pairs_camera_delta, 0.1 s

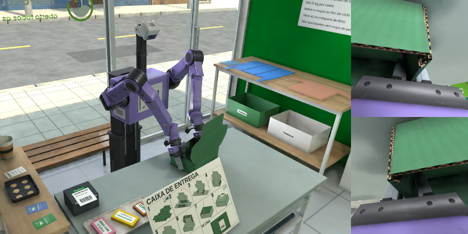R 41 262 1679, 31 94 13, 63 -31 71, 30. L 186 187 1843, 34 93 15, 63 -34 70, 17. Base. Camera 1001, 5 -90 -44

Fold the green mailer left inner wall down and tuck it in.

R: position x=+1 y=+0 z=+1 rotation rx=+0.0 ry=+0.0 rz=+0.1 | L: position x=+1 y=+11 z=+8 rotation rx=+0.9 ry=+1.5 rz=-2.5 grip=-1 | base forward=+0 left=+0 turn_left=+0.0
